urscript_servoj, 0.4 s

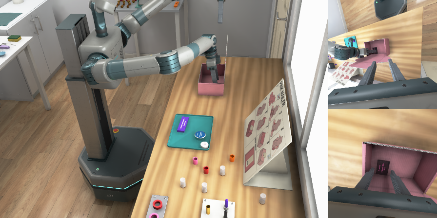R joints 105 12 -103 82 -84 79 -111, 690 4 57, 17 0 -98, -1 100 0, 61. L joints 122 37 -102 60 134 -96 30, 691 254 315, 0 -47 -88, -1 88 -47, 46. Torso joints 547. Base. Camera 787 -1622 1104, -20 77 -60, 98 19 -8
servoj([1.8369, 0.2078, -1.7914, 1.4365, -1.4577, 1.3772, -1.9410]) # right
rq_move(133) # right
servoj([2.1254, 0.6398, -1.7746, 1.0410, 2.3306, -1.6799, 0.5191]) # left
rq_move(163) # left
set_torso([0.547])
set_base([0.000, 0.000, 0.0000])

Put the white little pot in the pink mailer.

servoj([1.9303, 0.3729, -1.7597, 1.4816, -1.3587, 1.4782, -2.0696]) # right
servoj([2.1258, 0.6367, -1.7746, 1.0371, 2.3307, -1.6816, 0.5191]) # left
set_torso([0.546])
set_base([0.000, 0.000, -0.0002])
